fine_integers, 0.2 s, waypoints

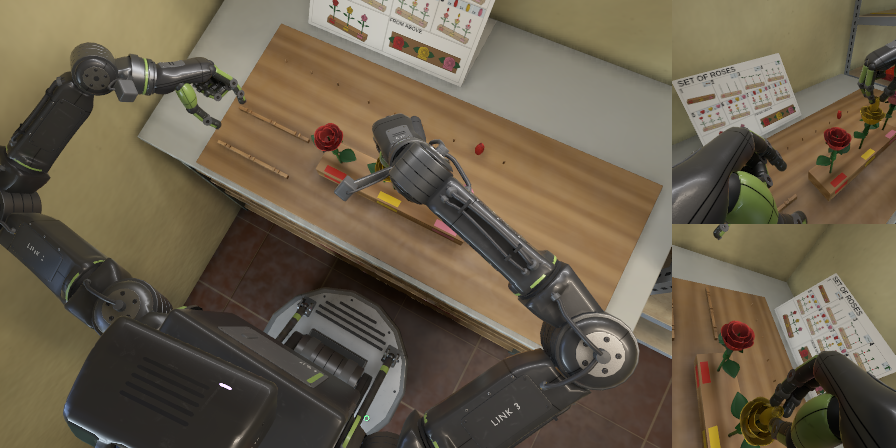R 480 11 242, 1 0 -100, 71 71 0, 7, tips 14 33 124, 24 57 126, 6 54 125, -10 43 56, -22 42 51. L 418 316 268, -11 -52 -85, -95 30 -7, 31, tips 15 -15 125, 15 -79 126, 6 -44 74, -10 -40 66, -22 -39 59. Base. Camera 231 -142 1017, 12 22 -97, 49 -86 -14
47988,1056,24173,11974,28989,36,688,1450,3336,12400,2385,5675,12563,573,5373,12520,-984,4255,5597,-2221,4223,5067,41817,31568,26841,15649,-21765,5252,3100,1474,-1511,12466,1482,-7853,12566,644,-4369,7434,-979,-3982,6583,-2174,-3942,5918,0,0,0

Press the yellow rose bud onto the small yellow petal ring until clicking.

47980,1000,23665,11982,28990,48,0,1586,4406,12098,2208,4915,12281,552,4979,12310,-992,4271,5584,-2190,4225,5058,41800,31579,26847,15651,-21771,5243,3097,1471,-1520,12467,1484,-7860,12567,645,-4369,7444,-982,-3974,6584,-2157,-3943,5924,-10,18,3
